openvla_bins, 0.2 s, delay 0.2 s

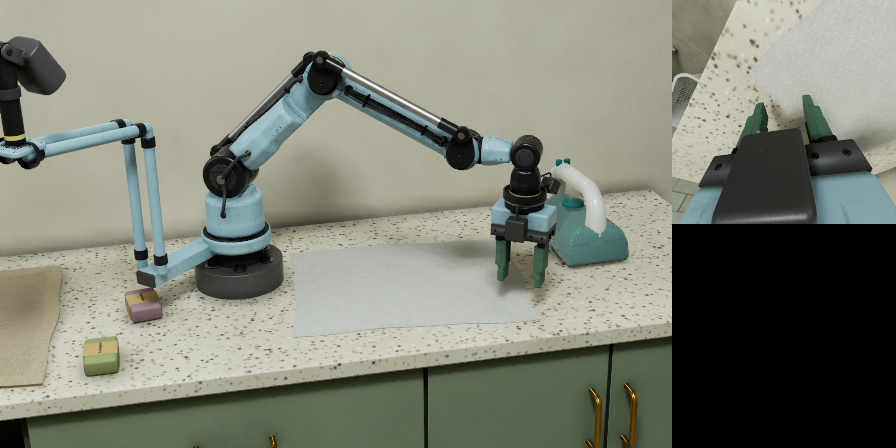R 306 84 1847, 2 92 40, -89 -16 43, 52. Camera 844, -4 -92 -38

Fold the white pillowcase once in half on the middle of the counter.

130 137 126 129 134 131 140
